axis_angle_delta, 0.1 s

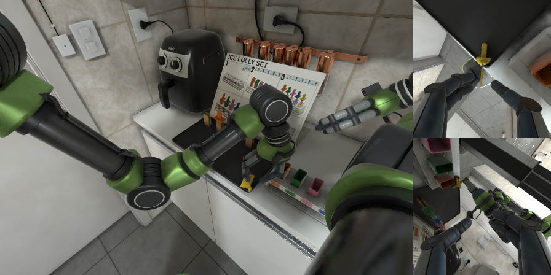R 640 2 1171, -80 45 -41, -60 -46 66, 36, tips 0 -27 146, 12 26 146, -12 26 147. L 496 71 1012, -32 17 -93, 68 -64 -35, 29, tips 0 24 145, 12 -23 146, -12 -23 146. Base. Camera 218 -169 1489, 36 66 -66, 83 -54 -9

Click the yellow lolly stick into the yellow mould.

right position: 0.0 0.0 0.0; gripper: 3.6; thumb: 0.0 0.0 0.0; index: 0.0 0.0 0.0; middle: 0.0 0.0 0.0
left position: -0.2 0.1 -0.6; gripper: 2.8; thumb: 0.0 -0.2 0.0; index: 0.0 0.1 0.0; middle: 0.0 0.1 0.0
base: 0.0 0.0 0.0
